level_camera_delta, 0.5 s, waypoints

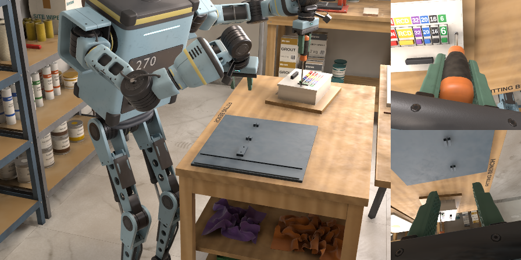R 142 576 1557, 14 83 54, -97 0 25, 44. L 424 589 1993, 1 100 -1, -71 0 -70, 29. Base. Camera 1678, 0 43 90, 100 1 0

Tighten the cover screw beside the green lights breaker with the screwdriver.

R500500500 L498500500499376500471 B500500500
